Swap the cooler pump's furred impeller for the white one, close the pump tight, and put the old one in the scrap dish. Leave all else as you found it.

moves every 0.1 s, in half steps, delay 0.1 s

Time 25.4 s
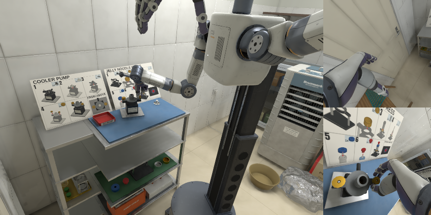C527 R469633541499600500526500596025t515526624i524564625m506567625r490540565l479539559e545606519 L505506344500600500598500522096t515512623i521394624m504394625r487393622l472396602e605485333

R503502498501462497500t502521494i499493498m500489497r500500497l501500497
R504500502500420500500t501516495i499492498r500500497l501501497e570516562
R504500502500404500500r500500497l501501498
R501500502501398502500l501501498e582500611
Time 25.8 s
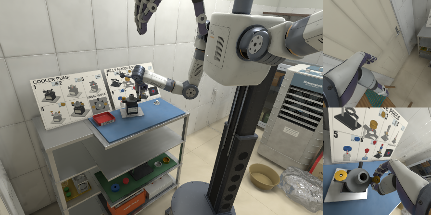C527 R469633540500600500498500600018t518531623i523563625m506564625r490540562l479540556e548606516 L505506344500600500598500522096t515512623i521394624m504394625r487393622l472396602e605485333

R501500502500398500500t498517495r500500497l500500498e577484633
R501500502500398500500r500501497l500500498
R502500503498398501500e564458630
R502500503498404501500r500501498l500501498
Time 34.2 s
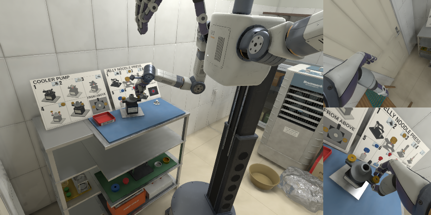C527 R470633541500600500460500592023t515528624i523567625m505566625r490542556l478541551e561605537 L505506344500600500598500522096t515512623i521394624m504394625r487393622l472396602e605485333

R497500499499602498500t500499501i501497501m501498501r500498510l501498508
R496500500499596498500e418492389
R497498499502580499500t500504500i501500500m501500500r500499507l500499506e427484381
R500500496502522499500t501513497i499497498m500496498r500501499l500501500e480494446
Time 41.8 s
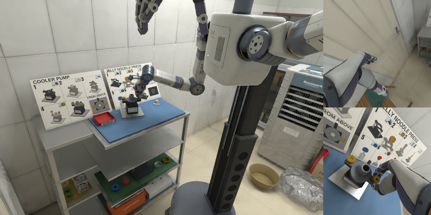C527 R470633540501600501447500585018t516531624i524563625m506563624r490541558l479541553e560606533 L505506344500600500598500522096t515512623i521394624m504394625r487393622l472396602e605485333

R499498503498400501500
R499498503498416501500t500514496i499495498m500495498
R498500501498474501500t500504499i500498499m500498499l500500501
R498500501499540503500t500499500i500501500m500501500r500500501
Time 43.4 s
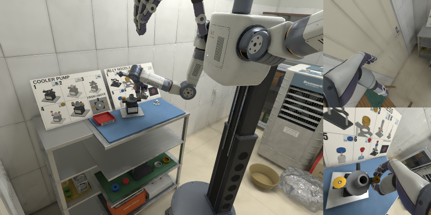C527 R469633540501600500515500599019t516531623i523565625m506566624r490540564l479539557e544605513 L504506344500600500598500522096t515512623i521394624m504394625r487393622l472396602e605485333

R502498503501398502500t501517495i499492498m500492498r500500497e582500614
R500500504500398500500l500500498e577486636
R502500503500396500500t500517495r500501497l500500498
R502500503500396500500t499517494l500500498e564458630
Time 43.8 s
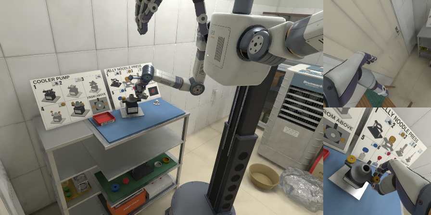C527 R470633540501600501448500585018t517531624i523564625m506564625r490540560l479539555e560606533 L505506344500600500598500522096t515512623i521394624m504394625r487393622l472396602e605485333

R500500504498400501500r500501497l500501498
R500500504498418501500t499513496i499495498m500495498
R499500503498476501500t500504499i500498499m500498499r500500501l500500501
R499500503498540501500t500499500i500501500m500501500
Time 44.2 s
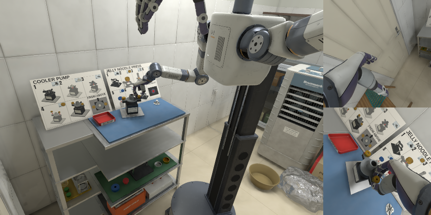C527 R470633540500600501408500539018t517531624i524565625m506565625r490541557l478540552e570597557 L505506344500600500598500522096t515512623i521394624m504394625r487393622l472396602e605485333

R497500502498582501500t500497500i500502500m500503500e466548401
R497500499500598500500t500498500
R496500498500604500500e429532403
R496500498502606499500e418516419
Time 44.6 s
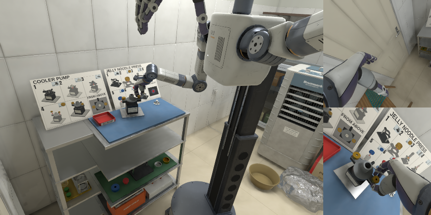C527 R470633541500600500443500582024t517528624i524567625m506567625r490541559l478539554e565604542 L505506344500600500598500522096t515512623i521394624m504394625r487393622l472396602e605485333

R497500502502606499500t500499500r500500502l500500502
R498500501502604499500t498503501i500497501m501496501r500499507l501500506
R498498501500600500500t498499501e417494387
R497498499500582500500t499500500i500499500m500499500e427486378
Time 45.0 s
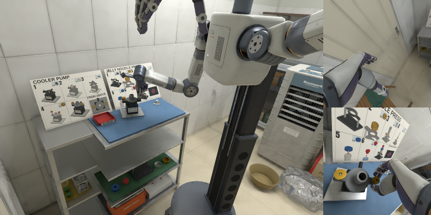C527 R470633541500600500512500599023t515527625i524566625m506566625r490540564l479539558e549606524 L505506344500600500598500522096t515512623i521394624m504394625r487393622l472396602e605485333

R498500497501522497500t501506498m500500499r500501500l500500501e477494446
R501502497502460499500t501504500i500499500m500498500r500501500
R504502502502418499500t501506499i499496500m500495499l500500499
R504500502500402500500t501512496i499492498m499492497r500500497l500500497e584512580
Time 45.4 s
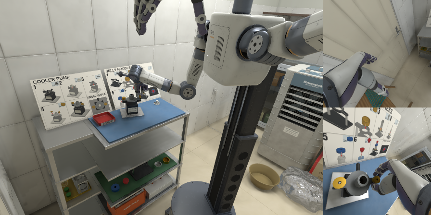C527 R469633540500600500516500599021t515529624i524565626m507566626r490541566l479539560e544605513 L504506344500600500598500522096t515512623i521394624m504394625r487393622l472396602e605485333

R501498502500398500500t501519493i499491497m499491496e582502614
R501498502500396500500t499515496i499493498m500494498l501500497e578486638
R501498502498396501500t499517495i499492498m500493498r500500497l501501498
R499498503498398501500t499518494i499491497m500492497l501501498e562458627
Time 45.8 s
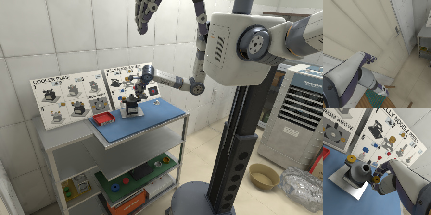C527 R470633540501600501447499585018t516530624i524563625m506563625r490541563l479539556e560606533 L505506344500600500598500522096t515512623i521394624m504394625r487393622l472396602e605485333

R499498503498402501500t499516495i499492498m500493497r500500497l500500498
R499498503498412501500t499512496i499494498m500494498r500500497l500500498
R499498503498446501500t499510497i499495498m500495498l500500498
R499498503498478501500t499508498i499496499m500496499r500501497l500501498
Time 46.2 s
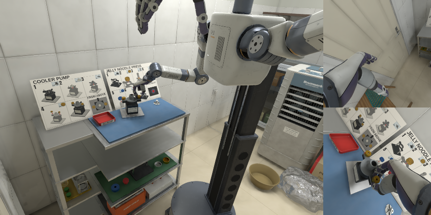C527 R470633541501600501407500536018t516531624i524563625m506564625r490541559l479540554e570597557 L505506344500600500598500522096t515512623i521394624m504394625r487393622l472396602e605485332

Rt498508498l500501498
Rt499511497i499495499
Rt499510497r499501499l500501499
Rt499509498i499496499
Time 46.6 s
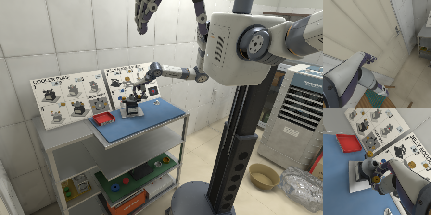C527 R470633541500600501405500532019t516530624i524564625m506564626r490542557l478541551e571594561 L505506344500600500598500522096t515512623i521394624m504394625r487393622l472396602e605485333

Rt498507498m500496498r499501499
R499498503m500497499
Rt498506498i500497499r500501500
Rl500500501
Rt498508498r500500501
Rt498509498i499496499
R499498503t498511497i499495499m500496498l501500500
R499498503500518500500t499506498i499498499m500498499r500500499
R499500503500548500500t500499500i501500500m500500501l500500499
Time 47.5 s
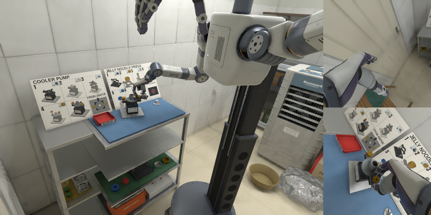C527 R470633541500600500405500532019t515530624i524564625m506564626r490542557l478542552e571594561 L505506344500600500598500522096t515512623i521394624m504394625r487393622l472396602e605485333

R499500503500576500500t500498500i500502500m500503500l499500500e472550407
R498500501500594500500t500497500i500504500m500504500
R496500498500602500500e438540388
R497500495502602499500t501499500m500502500l501500500e423522416
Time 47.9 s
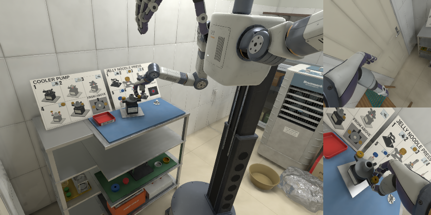C527 R470633542500600500430500571025t515526624i524566625m506566625r490542556l477542552e566603545 L505506344500600500598500522096t515512623i521394624m504394625r487393622l472396602e605485333

R498500497502602499500e416510428
R498500501502604499500
R498500501500600500500t500503500i499499500m500498500r500498510l501497508e416498402
R497498499500594500500t500510498i499496499m500495498r500498508l501497507e417488370
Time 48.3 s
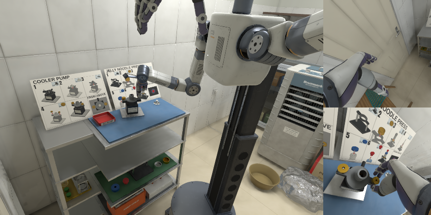C527 R469632541500600500495500600028t515525624i524568625m506568625r490542556l478542551e551606527 L505506344500600500598500522096t515512623i521394624m504394625r487393622l472396602e605485333

R500500496501554497500t501517496i499493498m500492497r500500504l501499503
R501502494501488497500t502521494i499491498m500492497r500500497l501501498
R502502503502436499500t502516495m500492497r500500497
R503500505500408500500t501510497i499496499m500493498r500500497l501501498e581514572
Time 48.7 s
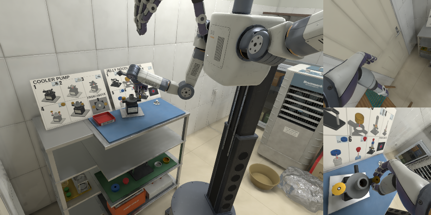C527 R469632540500600500530500596018t515531624i523564624m506565624r490541562l479540556e542605512 L504506343500600500598500522096t515512623i521394624m504394625r487393622l472396602e605485333

R503500505500398500500t500512497i499496499m500493498r500501497l500500498
R502500503500396500500t499516496i499495499l500500498e584494629
R501500502500394500500t499519494m499494497r500501497l500500498e577480643
R502502503500394500500t498518494l500501498
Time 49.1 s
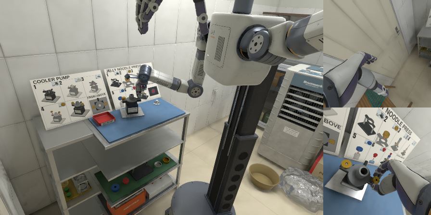C527 R469632541500600500464500593018t517529624i523563624m506563624r490541559l479540554e558606529 L505506344500600500598500522096t515512623i521394624m504394625r487393622l472396602e605485333

R502500503498398501500e559454626
R500500504498404501500i500494498r500501499l500501499
R500500504t499508498i500497499m500496499
R500500504498508501500t500499500i500499500m500499500r500500501l500499501
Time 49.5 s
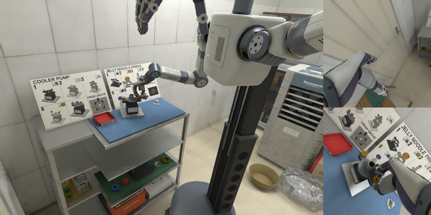C527 R470632541500600501412500548018t517531624i523563625m506563624r490542557l478541552e569598555 L505506344500600500598500522096t515512623i521394624m504394625r487393622l472396602e605485333

R499502503500564500500t500497500i499502500m500502500r500499501l500499501
R498502501500592500500t499497500i499502500m500504500
R498500497500600500500m500503500e441538388
R498500497500604500500e424520418
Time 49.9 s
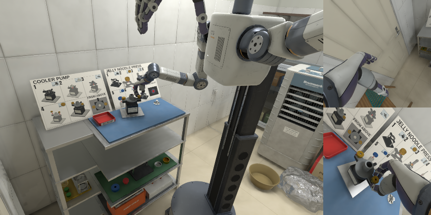C527 R470632541500600500429500571024t517526624i523565625m506564624r490541558l478540552e566603544 L505506344500600500598500522096t515512623i521394624m504394625r487393622l472396602e605485333

R497500499502604499500
R497500502502604499500i500501500m500501500r500500502l501500502e414506420
R496500500500602500500t498502500i501501500m501502501r500499508l501499507e413498404
R496498500500596500500t499509498i500498499m501499500r500499507l501499506e418488374
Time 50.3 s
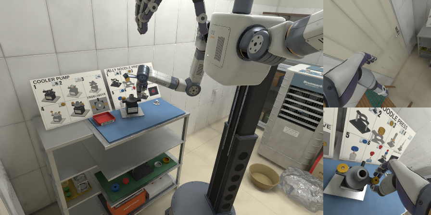C527 R470632541500600500494500600026t517525624i523566625m506566624r490541558l478540553e551606527 L505506344500600500598500522096t515512623i521394624m504394625r487393622l472396602e605485333

R498500497t501517496i500494499m500495499r500500502l500500501
R502502496501488497500t502521494i499491498m500492497r500500497
R504500502502434499500t501513496i500495499m500494498l501500497
R505500504500408500500t501514496i499495499m500493498r500500497l501501498e582514569
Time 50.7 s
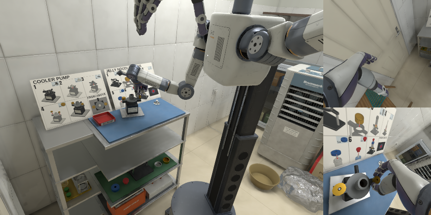C527 R469632540500600500529500596018t516531623i523563624m506566624r490541563l479540557e542605512 L504506343500600500598500522096t515512623i521394624m504394625r487393622l472396602e605485333

R505500504500400500500t499515495i499495498r500500497l501501498
R503500505500396500500l500500498e584492629
R502500503500394500500r500501497l500500498e578478645
R503500505500394500500t497516495l500500498
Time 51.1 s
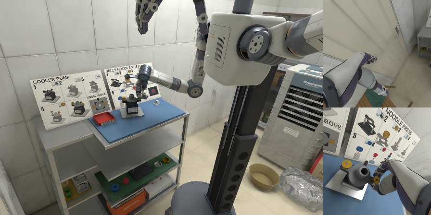C527 R469632540500600500464500593018t518530624i523563624m506564624r491540559l479541554e558606529 L505506344500600500598500522096t515512623i521394624m504394625r487393622l472396602e605485333

R503500505500396500500t496516495l500501498
R503500505498402501500r499501499e544442626
Rt498508498i500497500m500498499
R502500506498510501500t500499500i500499500m500499500r500500501l500499501
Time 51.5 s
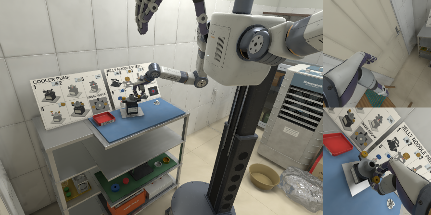C527 R470632540501600501412500547018t518531624i523563624m506564624r490542557l479541552e569598555 L505506344500600500598500522096t515512623i521394624m504394625r487393622l472396602e605485333

R499500506500564500500t500497500i500501500m500502500
R499502503500592500500
R499502498500600500500m500502500e441540388
R498500497500604500500e424522418
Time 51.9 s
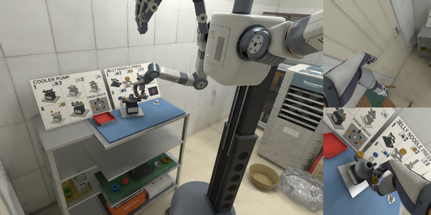C527 R470632542500600500429500571024t519526624i524564624m506565624r490542558l478540553e566603544 L505506344500600500598500522096t515512623i521394624m504394625r487393622l472396602e605485333

R496500498502604499500t500502500
R497500499502602499500t500503500i500499500e414504420
R497500499502600499500t497502500i500502501m500501501r500499508l501499507e416498404
R496498500502594499500t498508498i500499500m500498500r500499507l501499506e418488374
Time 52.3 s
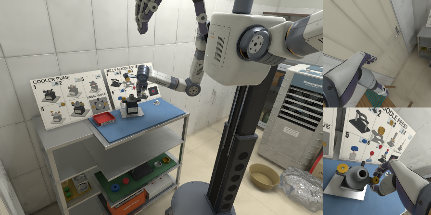C527 R470632541500600500495500600024t518526624i523565624m506566624r490542558l478540553e551606527 L505506344500600500598500522096t515512623i521394624m504394625r487393622l472396602e605485333

Rt500515496i499496499m500495498r499500502l500500502
R501500497501488497500t502520494i499493498m500492497r500500497l500500497
R502500503502434499500r500500497
R503500505500408500500t502516495i499493498m499492497r500500497l501501498e582514569
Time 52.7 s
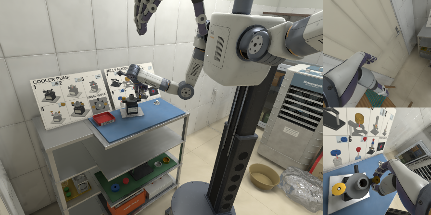C527 R469632540501600500530500596019t515530623i523564624m506565624r490541562l479539556e542605512 L504506343500600500598500522096t515512623i521394624m504394625r487393622l472396602e605485333

R503500505498398501500t501516495r500500497l501501498e589508592
R500498504500396500500t500517495m500494498l501501498e583492627
R501500502500394500500t498518495r500501497l500500498e578478642
R502500503500394500500l500501498
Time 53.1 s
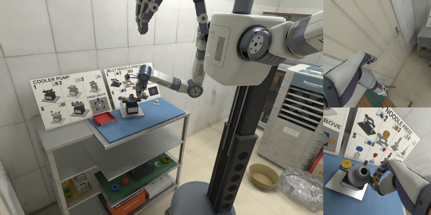C527 R469632541501600500464500593018t517530624i523563624m506562624r490541559l479540553e558606529 L505506344500600500598500522096t515512623i521394624m504394625r487393622l472396602e605485333

R502500503498398501500
R500500504498404501500t497518494r499501499l500501499e545444623
R500500504498426501500
R500500504498462501500
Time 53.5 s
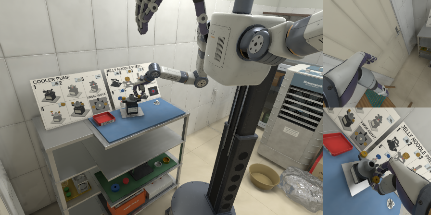C527 R470632541500600501412500547018t517530624i523563624m506563624r490542557l479541552e569598555 L505506344500600500598500522096t515512623i521394624m504394625r487393622l472396602e605485332

hold
hold
hold
R500500504500530500500t497513496i500495499m500495499r500501499
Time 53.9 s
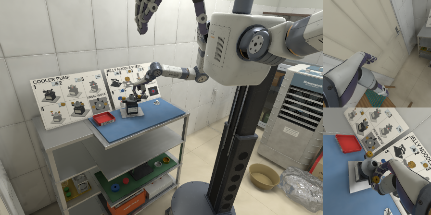C527 R470632541500600500405500532018t517530624i523563624m506563624r490542557l478541551e571594561 L505506344500600500598500522096t515512623i521394624m504394625r487393622l472396602e605485333

R499500503500564500500t499504499i500498500m500498500
R498500504500590500500t500499500i500501500m500501500r500499500
R498502504502598499500t501497500i499503500m500502500r500499500e446546385
R499502498502602499500e429530407
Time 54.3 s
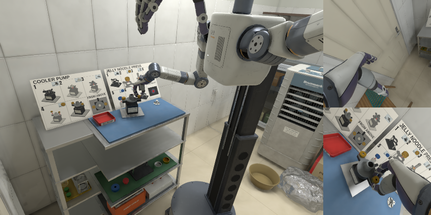C527 R470632541500600500424500565021t516528624i524564625m507564625r490542556l478542551e568602547 L505506344500600500598500522096t515512623i521394624m504394625r487393622l472396602e605485333

R498500497500602500500i500501500m500502500e420516426
R497500499500604500500t501501500i500499500
R497500499502602499500t499500500i501497500m500498500r500499510l501498508
R496498498502598499500t499505499i500501500m500499500r500499509e414492384
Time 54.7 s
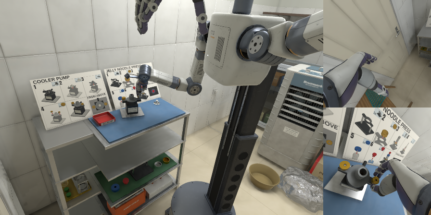C527 R470632541500600500485500599026t516525624i523566625m507566625r490542556l478542551e553606529 L505506344500600500598500522096t515512623i521394624m504394625r487393622l472396602e605485333

R496498498500584500500t500512497i500498499m499496499r500500505l500499505e425484377
R500502496499524498500t501520495i499495499m499494498r500501498l500500498e477494446
R502502499501460497500t501516496i499495499r500500497
R504500502502416499500i499495499m500491497r500500497
